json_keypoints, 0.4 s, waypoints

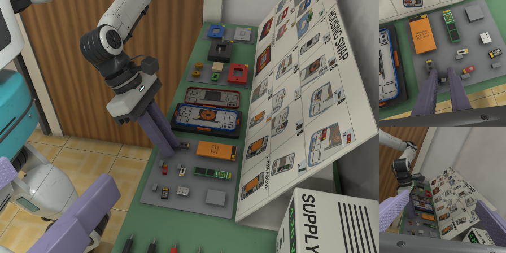R 402 -205 303, 24 97 -7, 93 -21 29, 128. L 423 125 23, 49 -7 -87, -14 -99 0, 20. Camera 564 -354 533, -15 73 -67, 98 20 0
{"right": {"points": [373.3, -321.5, 311.4, 333.4, -189.7, 281.4, 471.4, -221.1, 324.7]}, "left": {"points": [363.7, 133.5, 126.6, 420.0, 105.0, 22.6, 425.7, 144.4, 22.6]}}

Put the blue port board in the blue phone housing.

{"right": {"points": [373.3, -321.5, 311.4, 333.3, -189.6, 281.4, 471.3, -221.0, 324.7]}, "left": {"points": [363.4, 133.7, 126.3, 420.6, 111.2, 22.3, 424.6, 138.7, 22.3]}}
